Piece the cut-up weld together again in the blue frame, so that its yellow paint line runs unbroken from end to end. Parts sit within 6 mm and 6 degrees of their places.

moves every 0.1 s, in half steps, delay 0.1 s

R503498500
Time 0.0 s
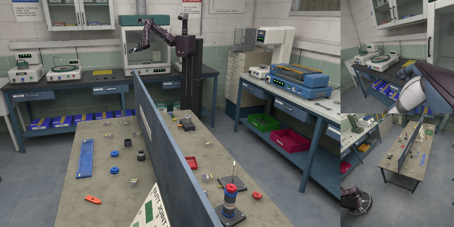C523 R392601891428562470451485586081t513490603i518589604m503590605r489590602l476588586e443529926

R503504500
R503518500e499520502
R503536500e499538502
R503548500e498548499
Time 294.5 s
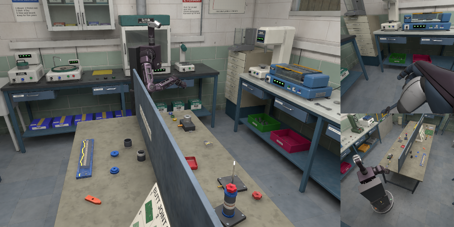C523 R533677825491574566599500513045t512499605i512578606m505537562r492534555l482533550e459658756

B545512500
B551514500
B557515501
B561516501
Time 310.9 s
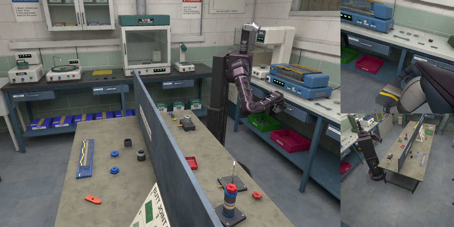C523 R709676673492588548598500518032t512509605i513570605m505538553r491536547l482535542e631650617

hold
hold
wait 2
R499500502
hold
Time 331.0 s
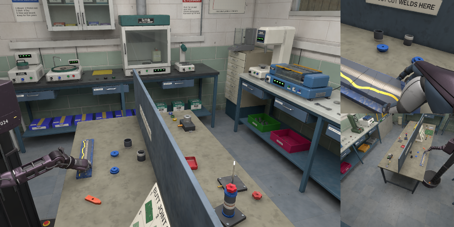C523 R380696517487586549597499526037t513506605i513573605m505538553r491536547l482535542e311660446

Rt500496500i500502500
Rt499497500
R499498502t499493499i500504500m500499502r500500501l500500501
R499488502t499496500m500499506r500500503l500499502
R500474503m500498506r500498505l500498505
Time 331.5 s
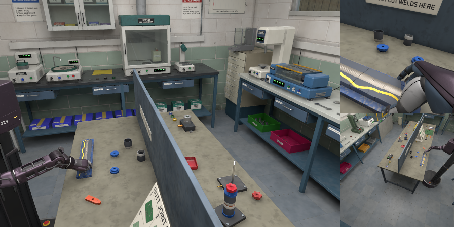C523 R380695516487586549597499526044t513500604i512577606m505537554r491536548l482535543e311660446

R499456502m500499506r500499503l500499503
R496442502t500501500m500500504r500498505
R484422501m500501503r500499504l501500501
R469410501m500501502r500499503
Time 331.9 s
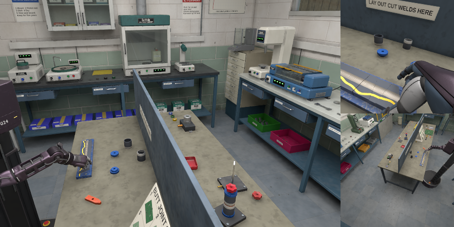C523 R379686517487586549597499526046t512499604i512579605m505536561r492534553l481533546e312659444

R452418501r500500502l500500501
R442438501l500500501
R444462501l500500501
R456482502l500500501
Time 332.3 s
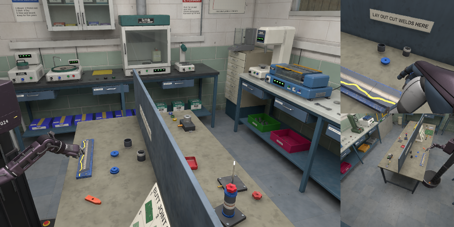C523 R370671516488586549597499526046t513500604i512579605m505537562r492534556l482533548e309659441

R473494502l500500501
Rl500500501
hold
Rl501500501
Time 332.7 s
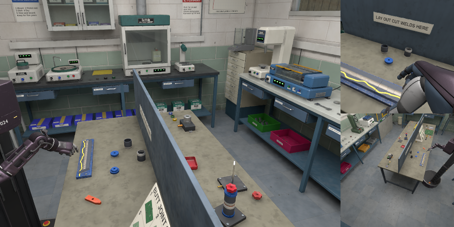C523 R365670516488586549597499526046t513500604i512579605m505537562r492534556l482533549e308659441

hold
hold
hold
hold
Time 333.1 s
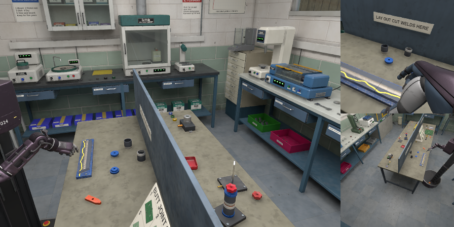C523 R365670516487586549597499526046t513500604i512579605m505537562r492534556l482533550e308659441

hold
hold
hold
hold
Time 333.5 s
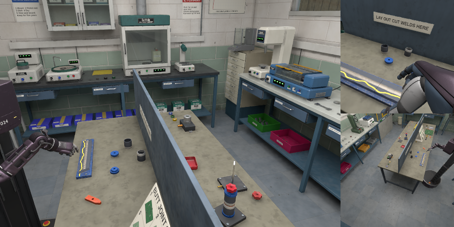C523 R365670516487586549597499526046t513500604i512579605m505537562r492534556l482533550e308659441

done
